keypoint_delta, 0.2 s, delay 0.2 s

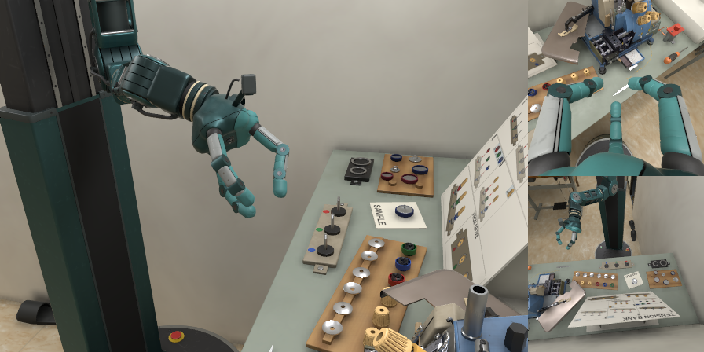R -22 309 597, 39 64 -66, -92 26 -29, 44, tips 0 -30 153, 26 15 152, -26 15 152. Base. Camera 534, -2 42 91, 100 4 0

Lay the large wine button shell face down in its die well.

R501500501505499501496501498t500500500i500501500m500501500 B519502600
